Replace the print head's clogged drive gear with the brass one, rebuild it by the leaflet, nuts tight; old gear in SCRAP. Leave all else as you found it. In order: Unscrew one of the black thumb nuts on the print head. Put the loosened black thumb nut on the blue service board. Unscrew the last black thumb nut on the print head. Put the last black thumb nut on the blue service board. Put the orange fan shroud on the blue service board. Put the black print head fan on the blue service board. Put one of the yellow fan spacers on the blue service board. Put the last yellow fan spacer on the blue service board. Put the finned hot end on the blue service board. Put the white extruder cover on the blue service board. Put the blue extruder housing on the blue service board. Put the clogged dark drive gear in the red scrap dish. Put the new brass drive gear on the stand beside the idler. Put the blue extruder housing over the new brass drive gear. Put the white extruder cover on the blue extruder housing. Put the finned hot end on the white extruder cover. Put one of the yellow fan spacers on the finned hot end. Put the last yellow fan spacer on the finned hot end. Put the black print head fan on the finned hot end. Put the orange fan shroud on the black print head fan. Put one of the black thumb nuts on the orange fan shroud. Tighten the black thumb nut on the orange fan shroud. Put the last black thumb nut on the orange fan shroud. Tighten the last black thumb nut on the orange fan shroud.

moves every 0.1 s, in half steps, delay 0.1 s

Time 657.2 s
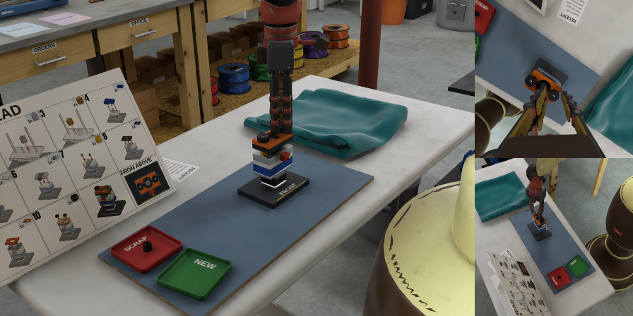C529 R516619507499600501507499600033e547478435

hold
hold
hold
hold
hold
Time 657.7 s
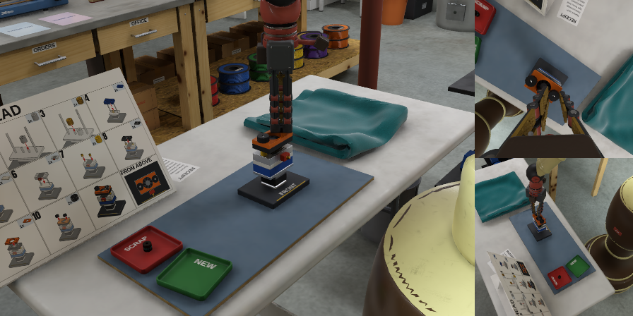C529 R516619507499600501507499600023e547479435

hold
R500496498500500500490
R500496498500514500500
R500496496500540500500
R500496496500570500500
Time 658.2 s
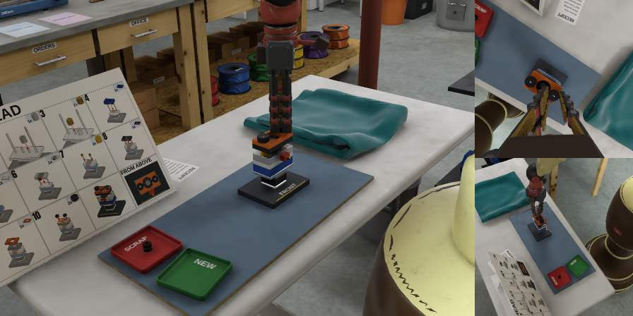C529 R516619507499600501519499598023e547479435

R500496496500596500500
R500496496498610500500
R500496496498616502500
R500496496500616502500
R500496496500616502500
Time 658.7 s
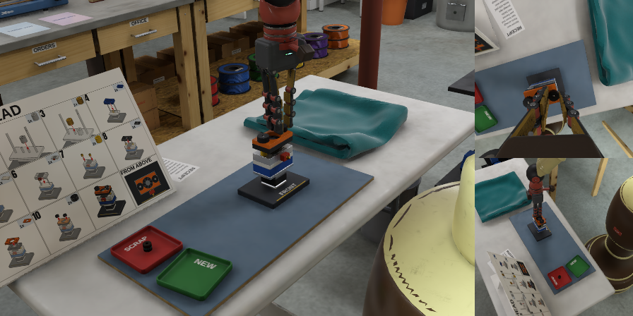C529 R516619507500600501591500541023e547478435

R500496496498616502500
R500496496498616502500
R502496496500616502500
R500496496500616502500
R500496496500616502500
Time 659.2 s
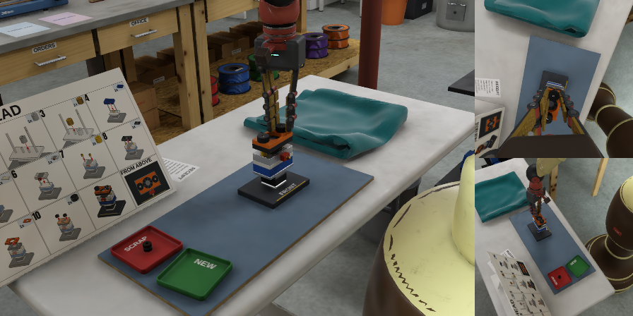C529 R516619507500600501581500442023e547479435

R500496496500616502500
R500496496500606502500
R500496496500588502500
R502496496500570502500
R502496496500556500500
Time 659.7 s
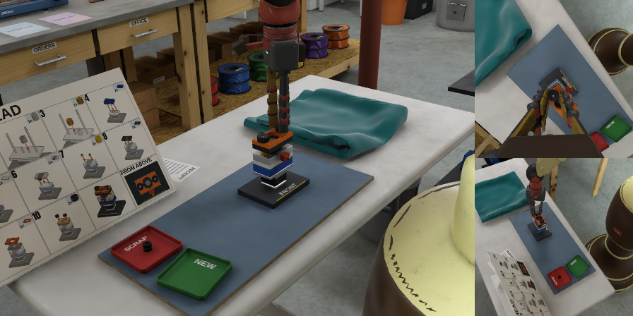C529 R516619507499600501509501400023e547478435

R502496496500548500500
R500496496500540500500
R500496496500530500500
hold
hold
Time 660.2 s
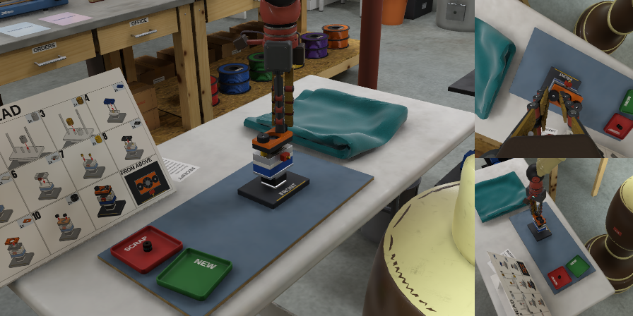C529 R516619507499600501479501402023e547478435

hold
R502496496500502500522
hold
hold
hold
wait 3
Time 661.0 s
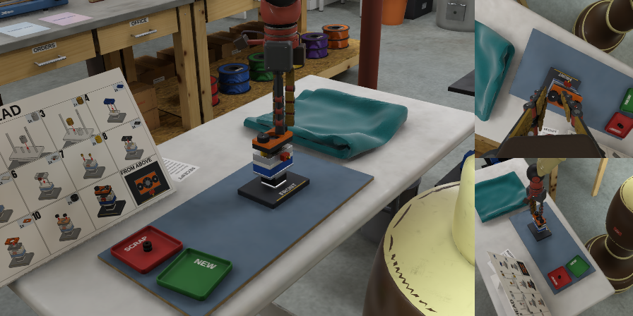C529 R516619507499600501478501402041e547478435

hold
R500494498
R500488498
R500476496
R500462496
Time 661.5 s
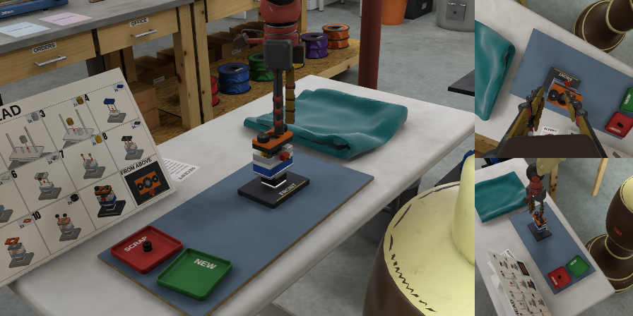C529 R516618507499600501478501402045e547477435

R502440494
R505414490
R509400481
R512402471
R514416465
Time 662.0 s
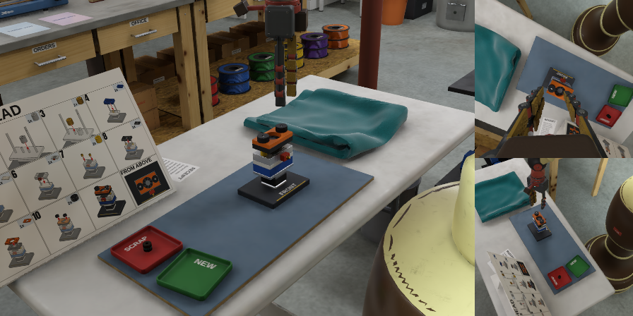C529 R517597503499600501478501402045e552466424

R514432467
R512452473
R509474481
R505488488
R503494492
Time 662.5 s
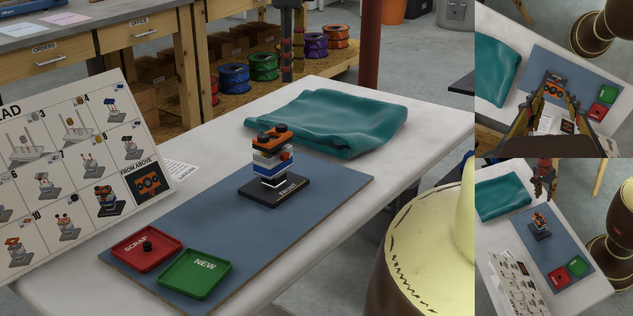C529 R520587498499600501478501402045e555460416

hold
hold
hold
hold
hold
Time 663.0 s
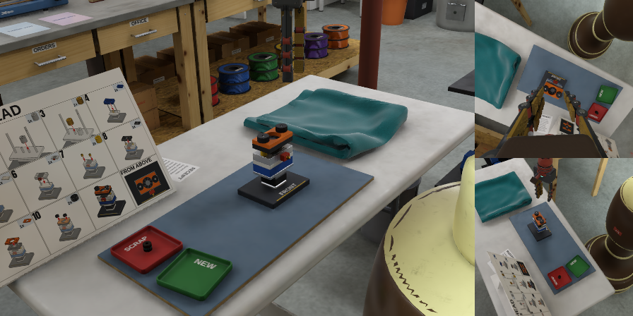C529 R520587497499600501478501402045e555460416

hold
hold
hold
hold
hold
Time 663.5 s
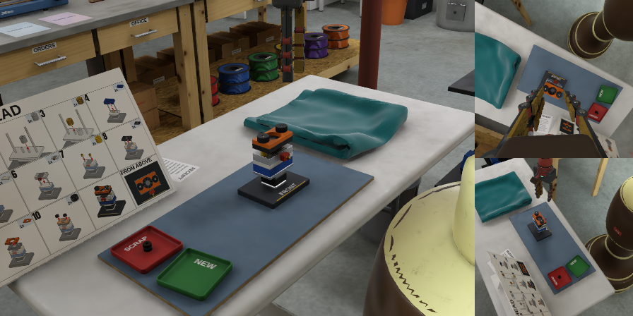C529 R520587497499600501478501402045e555460416

done
